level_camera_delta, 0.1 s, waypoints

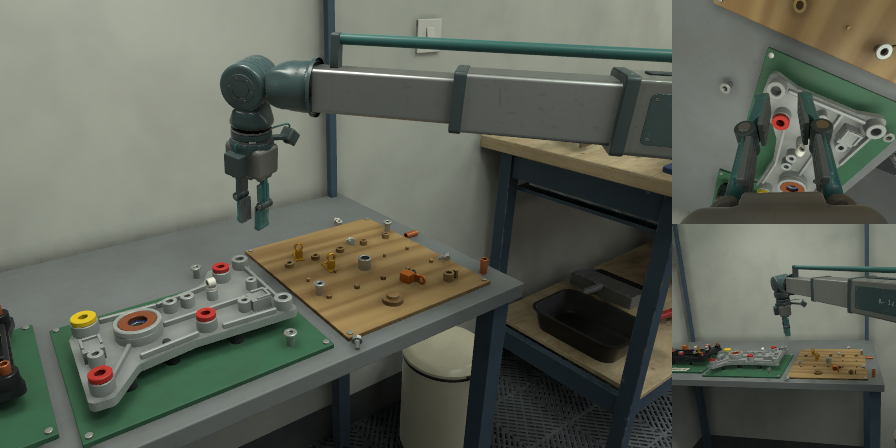R -145 334 839, -8 99 14, 82 14 -55, 26. Base. Camera 464, -1 38 92, 100 1 0

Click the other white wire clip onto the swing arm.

R547525596521460499500 B500500500
